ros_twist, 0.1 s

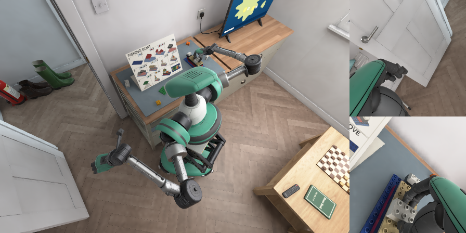R 332 -555 87, 5 -7 -100, 95 -29 7, 25, tips 14 26 124, 24 66 125, 6 67 125, -11 43 56, -22 42 51. L 244 500 265, 0 1 -100, -77 -64 0, 96, tips 15 12 123, 21 -106 124, 4 -106 125, -13 -107 122, -28 -104 102. Base. Camera -73 468 1054, 23 -41 -88, -83 -56 4

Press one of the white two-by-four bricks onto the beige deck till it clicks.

right_twist: {linear: {x: 0.000, y: 0.000, z: 0.000}, angular: {x: 0.00, y: 0.00, z: 0.00}}
right_gripper: {position: 0.010}
right_thumb: {thumb_x: 0.000, thumb_y: 0.000, thumb_z: 0.000}
right_index: {index_x: 0.000, index_y: 0.000, index_z: 0.000}
right_middle: {middle_x: 0.000, middle_y: 0.000, middle_z: 0.000}
right_ring: {ring_x: 0.000, ring_y: 0.000, ring_z: 0.000}
right_little: {little_x: 0.000, little_y: 0.000, little_z: 0.000}
left_twist: {linear: {x: 0.000, y: 0.000, z: 0.000}, angular: {x: 0.00, y: 0.00, z: 0.00}}
left_gripper: {position: 0.096}
left_thumb: {thumb_x: 0.000, thumb_y: 0.000, thumb_z: 0.000}
left_index: {index_x: 0.000, index_y: 0.000, index_z: 0.000}
left_middle: {middle_x: 0.000, middle_y: 0.000, middle_z: 0.000}
left_ring: {ring_x: 0.000, ring_y: 0.000, ring_z: 0.000}
left_little: {little_x: 0.000, little_y: 0.000, little_z: 0.000}
cmd_vel: {linear: {x: 0.000, y: 0.000}, angular: {z: 0.00}}
